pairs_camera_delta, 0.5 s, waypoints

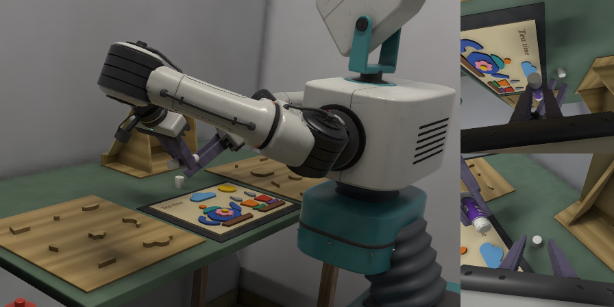R -109 39 1474, -77 64 7, -13 -26 96, 50. L -106 19 1347, 35 60 72, -79 -22 57, 23. Camera 469, 9 -96 -25

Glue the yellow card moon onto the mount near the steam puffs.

R: position x=-25 y=+31 z=+6 rotation rx=+0.5 ry=+0.1 rz=-0.2 | L: rotation rx=+0.1 ry=+0.2 rz=+0.1 grip=-23
